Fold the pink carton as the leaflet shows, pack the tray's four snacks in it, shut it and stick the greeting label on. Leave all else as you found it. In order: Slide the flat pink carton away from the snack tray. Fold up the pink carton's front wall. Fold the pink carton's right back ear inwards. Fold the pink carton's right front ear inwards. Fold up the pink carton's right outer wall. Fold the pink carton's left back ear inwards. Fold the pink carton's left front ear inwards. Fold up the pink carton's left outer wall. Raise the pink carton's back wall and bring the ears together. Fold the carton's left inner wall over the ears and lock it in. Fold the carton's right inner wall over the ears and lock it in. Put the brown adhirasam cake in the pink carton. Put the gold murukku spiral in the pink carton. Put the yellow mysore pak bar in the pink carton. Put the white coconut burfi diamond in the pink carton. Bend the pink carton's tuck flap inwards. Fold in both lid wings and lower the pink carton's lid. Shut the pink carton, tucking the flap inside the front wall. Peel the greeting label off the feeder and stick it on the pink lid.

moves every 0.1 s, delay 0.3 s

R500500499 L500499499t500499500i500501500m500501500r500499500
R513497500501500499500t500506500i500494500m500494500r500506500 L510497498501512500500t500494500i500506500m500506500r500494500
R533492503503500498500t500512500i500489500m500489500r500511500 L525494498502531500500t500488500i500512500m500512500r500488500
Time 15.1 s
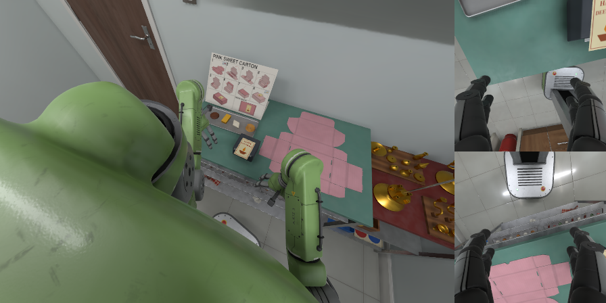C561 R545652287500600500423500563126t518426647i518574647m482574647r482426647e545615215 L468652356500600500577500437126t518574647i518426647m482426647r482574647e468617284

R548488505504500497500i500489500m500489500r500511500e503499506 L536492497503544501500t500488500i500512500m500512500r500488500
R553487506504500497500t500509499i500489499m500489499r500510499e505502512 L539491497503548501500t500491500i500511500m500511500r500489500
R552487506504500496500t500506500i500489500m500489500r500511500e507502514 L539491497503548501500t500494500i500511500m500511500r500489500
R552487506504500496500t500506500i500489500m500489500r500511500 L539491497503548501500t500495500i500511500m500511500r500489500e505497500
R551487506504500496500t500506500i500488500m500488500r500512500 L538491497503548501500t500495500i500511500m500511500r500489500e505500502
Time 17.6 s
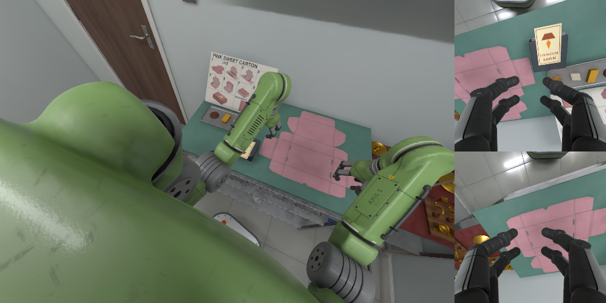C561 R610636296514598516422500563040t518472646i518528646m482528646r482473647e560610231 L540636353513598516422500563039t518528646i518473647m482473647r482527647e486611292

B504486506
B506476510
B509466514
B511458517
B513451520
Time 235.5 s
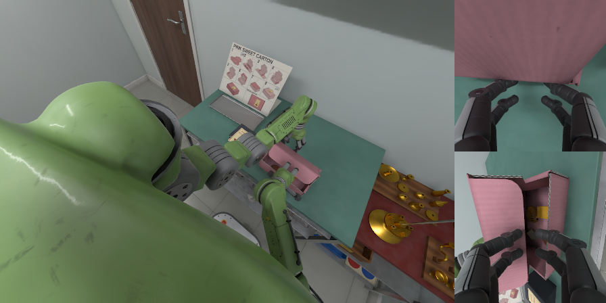C561 R564660311553567553453575453027t519478644i518521645m482520645r482477644e546632203 L584676357512599487432517571040t518528647i518472647m482472647r482528647e518616315

Rt500494501 L499500498500500500500
Rt500496501
Rt500498501r500499500
Rr500501500
R499497499498500502500t500501500r500502500
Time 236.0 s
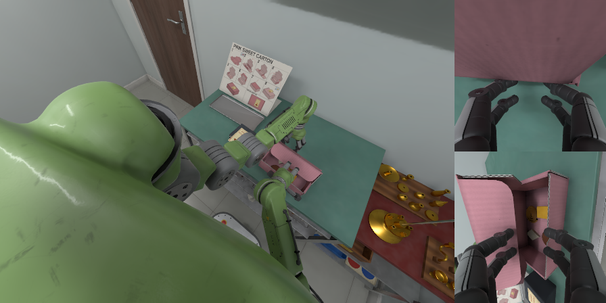C561 R564660311553567553453575453049t519465647i518531647m482531647r482467647e546632203 L584676357512599488431517571040t519528647i518472647m482472647r482528647e518616315

R497489496493499507500 Lt499500500
R495481494488498512500t500502500r500502500
R493479493486498514500
R493480494486499514500t500501500
R494480495486500513500 Lt501500500
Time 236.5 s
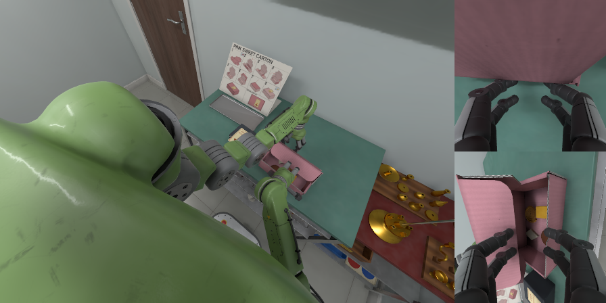C561 R563656309546575547447566447047t519467647i518531647m482531647r482468647e545630206 L584676357512599487431517571040t518528647i518472647m482472647r482528647e518616315

R496478497487500512500t500501500
R499474500489500511500
R503473504492500508500
R507474507494500506500e503484529
R510478510495500504500e504489530
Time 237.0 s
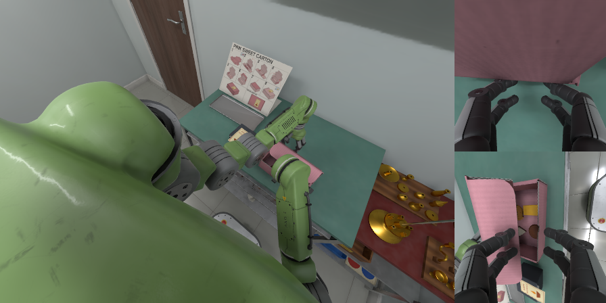C561 R560647307529591530437542435046t519468647i518531647m482531647r482469647e544620219 L584676357512598487431517571041t519528647i518471647m482472647r482528647e517616315

R513482513497500503500e506490529 Li500500501
R515487516497500503500e507489527
R517494517497500503500e508489525 Li500501500e501498501
R515499515498500502500
R509500508
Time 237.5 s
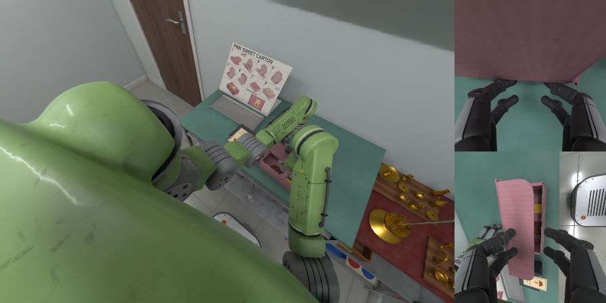C561 R565636313520596521433529431046t519469647i518531647m482531647r482469647e547614233 L584677357512598487431517571042t519528647i518470647m482472647r482528647e517617314

Li500501500
Li500501500
hold
R500500501499500501500
R504503505497500503500
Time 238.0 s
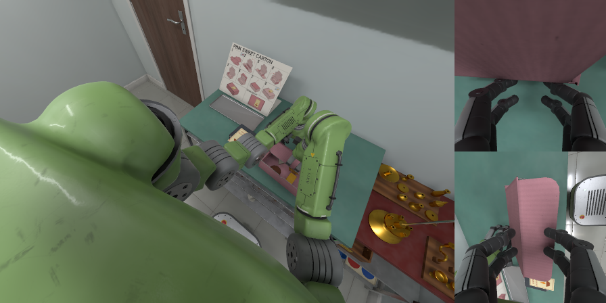C561 R570636317518597518433526431046t519469647i518531647m482531647r482469647e548612238 L584677356512598487431517571041t519528647i518471647m482472647r482528647e517617314

R505507506497500504500
R500513500498500502500
R495518494
R494519492
R495518493501500499500
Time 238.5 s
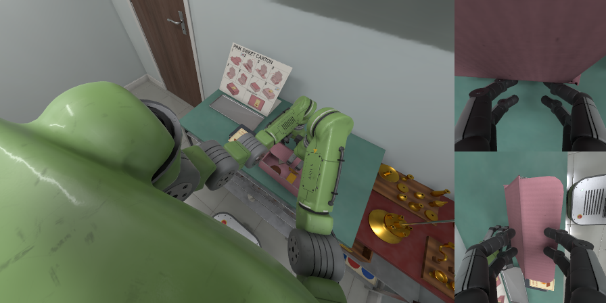C561 R571638319514598515432521430046t519469647i518531647m482531647r482469647e550611240 L584677356512599487431517571040t519528647i518472647m482472647r482528647e517617314

R497517496504500497500
R498516498506500494500
R498516498509500491500
R499515498510500490500
R500513500508500493500
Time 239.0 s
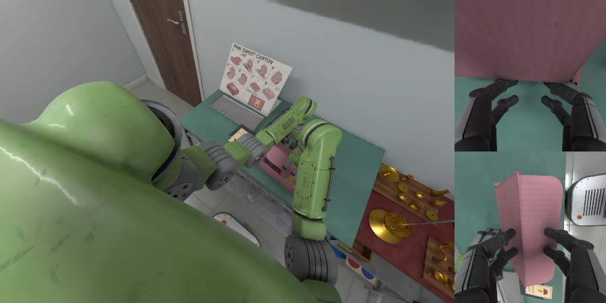C561 R569647316517597518432525431046t519469647i518531647m482531647r482469647e548620235 L584677357512599487431517571040t519528647i518472647m482472647r482528647e517617314

R502511502505500496500
R503510503m500499500
R503510502501500498500 Li500500499
R502511501502500498500
R501509501503500498500
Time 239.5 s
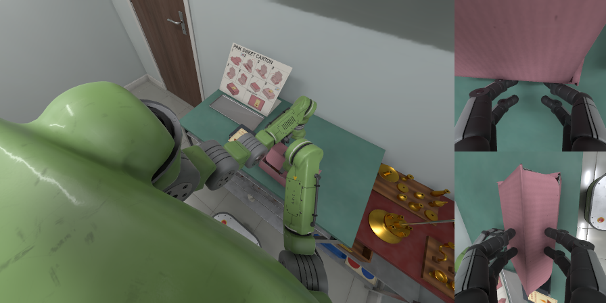C561 R570654317528591529436541435047t519469647i518532647m482532647r482469647e546627228 L584677357512599487431517571040t519528647i518472647m482472647r482528647e518617315

R500505500i500498500 Li500499500
hold
Rm500498501
hold
R500502499501500499500
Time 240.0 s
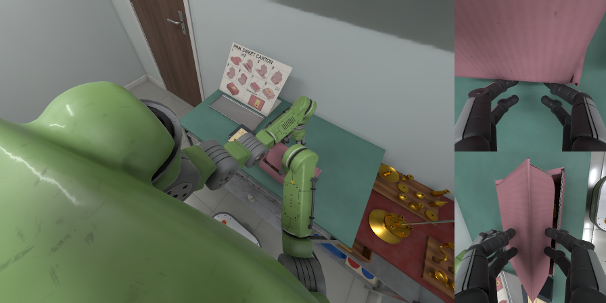C561 R570658318530590532437544436047t519469647i518532647m482532646r482469647e546629226 L584677357512599488431517571040t519528647i518473646m482472647r482528647e517617315

R499504499501500498500i500498500m500498500
R498507498502500497500
R497508497504500495500
R496508495506500494500
R496508495507500494500
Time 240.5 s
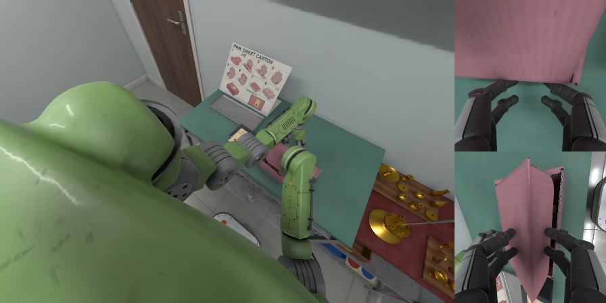C561 R570660317533589533438547437046t519469647i518531647m482531647r482469647e545630225 L584677357512599487431517571040t519528647i518472646m482472647r482528647e517617315

R496508495507500494500m500498499 Li500498501
R496508495506500494500t500501499
R495507495504500496500t500498499i500502500m500502499r500497499
R495506495499500501500t500497499i500503500m500503500
R496503495494500505500t500496499i500505500m500505500r500497499
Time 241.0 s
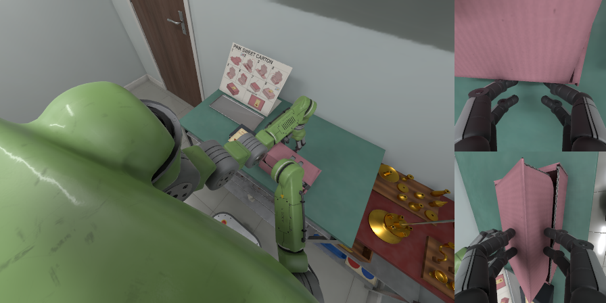C561 R568663316540581542443558442046t519468647i518530646m482530646r482468647e544634216 L584677357512599487431517571040t519528647i518472647m482472647r482528647e517617315

R496503495492500508500t500496500i500506500m500505501r500496500
R495505495493500507500t500496500i500505500m500505500r500497500
R495509495r500498500
R497509496i500502500m500502500
R498506497t500499500i500499500m500499500 Li500500499
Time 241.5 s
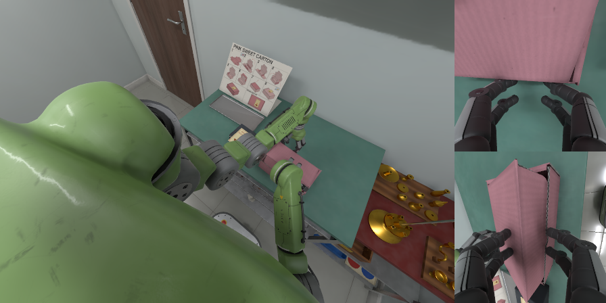C561 R566665313535587536439550438060t519460646i518536646m482536647r482460646e545633217 L584677357512598487431517571041t519528647i518471647m482472647r482528647e517617315

Rt500505500i500494500m500494500r500507500
Rt500508500i500490499m500490499r500511500 Li500501500
hold
Rt500508499i500492499m500492499r500510499
R499500499500500500500t500507499i500493499m500493499r500510499
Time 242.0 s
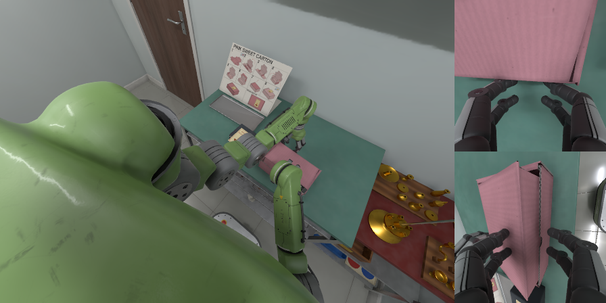C561 R565668313534587535439549437056t519461646i518533646m482533646r482461646e544634217 L584677357512599487431517571041t519528647i518471646m482472647r482528647e517617315

Rt500507499
hold
R499503498500500499500t500502500i500500501m500500501r500504499
R499508498502500497500t500500501i500501501m500501501r500502500
R498514497504500496500i500502501m500502501r500501500
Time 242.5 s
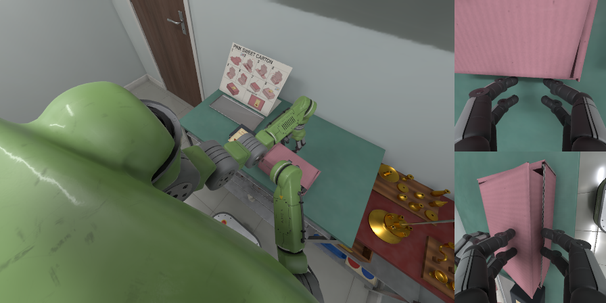C561 R565668313534587535439549438039t519470646i518525645m482525645r482469646e544634216 L584677357512599487431517571040t519528647i518472647m482472647r482528647e517617315

R498518497505500495500t500499500i500504501m500503501
R499514498505500495500t500499500m500503500r500500501
R499511499504500497500
R499508499m500502500
R499505500501500499500i500501500
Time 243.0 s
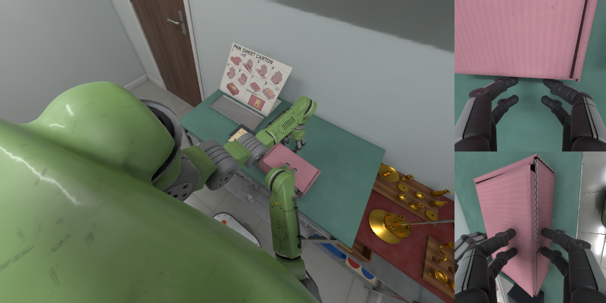C561 R565673312540582540443557441042t519469646i518527646m482526646r482469646e545636211 L584677357512599487431517571040t519528647i518472647m482472647r482528647e517617315

R500503500r500500499
Ri500501500
hold
Rr500501500
hold
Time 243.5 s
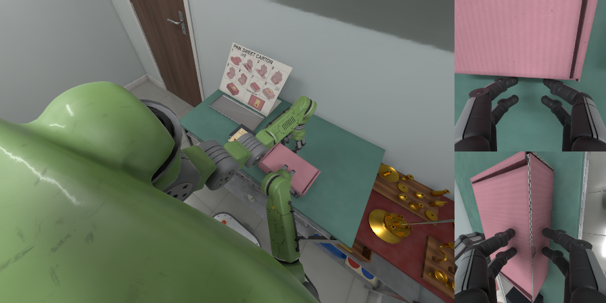C561 R565676312541581542444559442044t519468646i518528646m482528646r482467646e545637210 L584677357512599487431517571040t519528647i518472647m482472647r482528647e518617315

R498496498 L501493501
R495484495 L505477505
R490474490i500501500m500501500 L507465507501502500500t500495500i500505500m500505500r500495500
R483472482i500503500m500503500r500499500 L504464504502509499500i500506500m500506500
R476477478500501497500t500504500i500496500m500496500r500504500 L500473499503517499500t500495500r500495500
R471485480502505487500t500510500i500490500m500490500r500509500 L499482498504524499500i500502500m500502500r500498500
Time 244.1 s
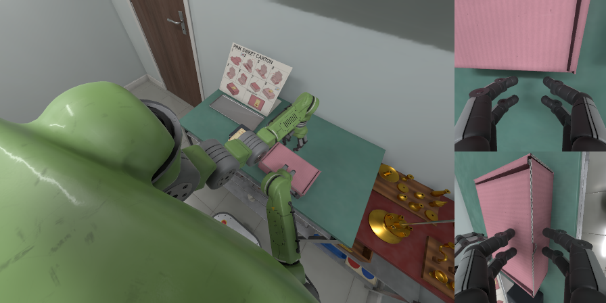C561 R562669309541581542444559442044t519468646i518529646m482528646r482468646e545636208 L586667359512599488433517573036t519526647i518474647m482474647r482526647e519613316

R470492485505507479500t500512500i500489500m500489500r500511500 L499490499504528499500t500495499i500507498m500507498r500493498
R471495488511505477500t500510500i500496500m500496500r500511500 L498493500504529499500t500498500i500502500m500502500r500499500
R473495489516502479500t500505500i500496500m500496500r500504500 L498493500504529499500t500497499i500505499m500505499r500496499
R476496488519498481500t500503500r500504500 L497493499505530500500t500493498i500510497m500510497r500490497
R478496488521494484500t500502499i500496499m500496499 L497492498505530499500t499500500i500499500m500500501r500500501
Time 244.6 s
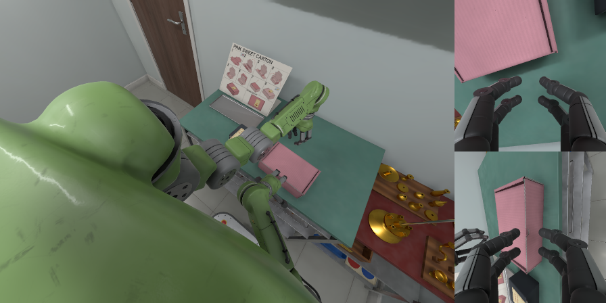C561 R549662300564561546459578454024t519480646i518520646m482520646r482479646e547635206 L586660359509599490472512595024t519520646i518481646m482480646r482520646e521610316

R481497489522491487500t500501500i500499500m500500501r500500501 L496493498504530499500t500501501i500497501m500497501r500502501
R484498491519491491500t500501500i500498500m500499500r500501500 L496494498504529500500m500494502
R491499495511495495500t500504499i500494498m500494498r500506498 L495494499504529500500
Rt500499500i500500501m500499500r500502500 L495494500503530500500
Rm500501501 L494495500503530501500
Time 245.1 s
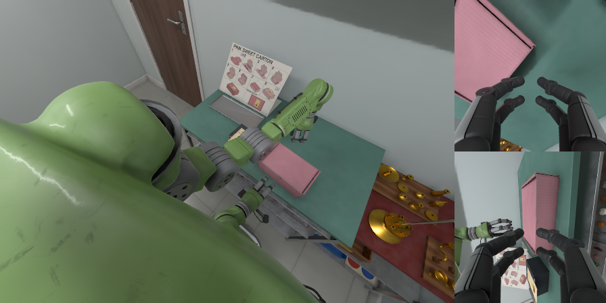C561 R539660296568528568481596480019t519483646i518518646m482518646r482480647e553637203 L584657359506600494520505598022t519519647i518481646m482481646r482519646e521609315

L494494499503529501500
Ri500502500 L494495498503530501500
Rm500501500 L494495498503530500500
L494495498502530501500
L494495499502529501500
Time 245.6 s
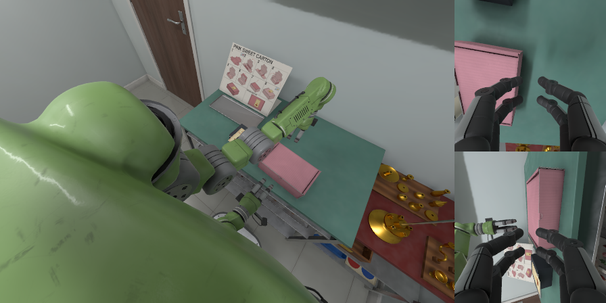C561 R539660296568524569483597482020t519482646i518517647m482518647r482482647e554638202 L582655359503600497567500574023t519520647i518480647m482480647r482520646e520607314

L494495500502530501500
L494496499502525501500
L496497499501514501500
hold
hold
